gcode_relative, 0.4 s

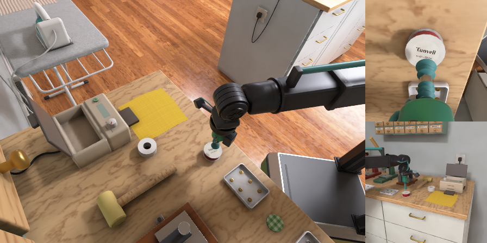R 734 222 50, 0 0 -100, -51 -86 0, 40. Camera 817 568 613, 3 -59 -80, -99 -13 6

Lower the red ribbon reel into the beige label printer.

G91 G1 X-3.4 Y-0.8 Z-25.8 A0.0 B0.0 C0.0 S0.0
